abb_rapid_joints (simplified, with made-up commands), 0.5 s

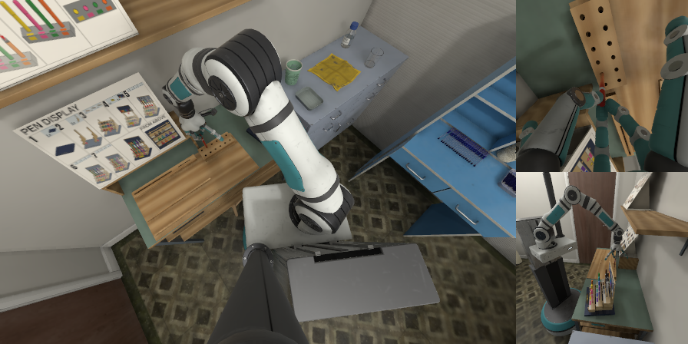R joints -43 40 92 0 48 -96, 485 405 1008, 0 0 -100, -76 65 0, 6, tips 0 -11 146, 107 -35 134, 7 9 146, -6 9 146, -107 -34 135. Torso joints 786. Base. Camera -2 183 1705, 36 -4 -93, -11 -99 0
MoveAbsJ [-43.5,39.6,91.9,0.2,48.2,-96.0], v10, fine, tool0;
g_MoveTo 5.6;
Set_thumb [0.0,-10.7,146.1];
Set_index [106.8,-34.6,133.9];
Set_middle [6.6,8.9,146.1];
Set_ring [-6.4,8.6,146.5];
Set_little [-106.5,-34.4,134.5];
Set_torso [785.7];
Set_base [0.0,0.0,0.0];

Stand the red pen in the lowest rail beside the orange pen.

MoveAbsJ [-43.4,37.6,91.9,0.2,50.2,-96.0], v40, fine, tool0;
g_MoveTo 0.0;
Set_thumb [0.0,-4.0,142.3];
Set_index [95.1,-30.9,141.9];
Set_middle [3.0,4.0,142.7];
Set_ring [-2.5,3.1,143.1];
Set_little [-94.0,-30.6,142.8];
Set_base [0.0,0.1,0.0];
